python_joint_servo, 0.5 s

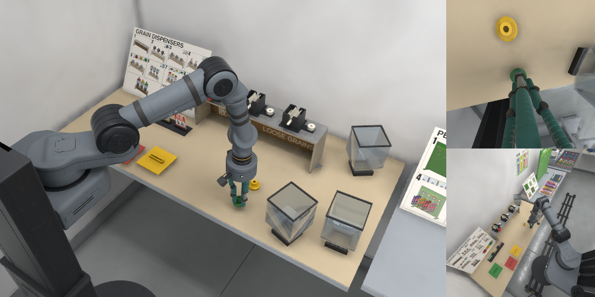R joints 44 -9 66 102 -8 13 -65, 463 -315 44, -1 -1 -100, 51 -86 0, 24. Torso joints 862. Base. Camera -335 -767 1164, 61 40 -69, 54 -84 -1
arm.servo_j([0.766, -0.161, 1.159, 1.788, -0.134, 0.231, -1.126])
arm.gripper.move(0.024)
torso.move(0.862)
base.move(0.000, 0.000, 0.000)

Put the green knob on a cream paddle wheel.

arm.servo_j([0.691, -0.306, 1.184, 1.790, -1.144, 0.450, -0.036])
arm.gripper.move(0.000)
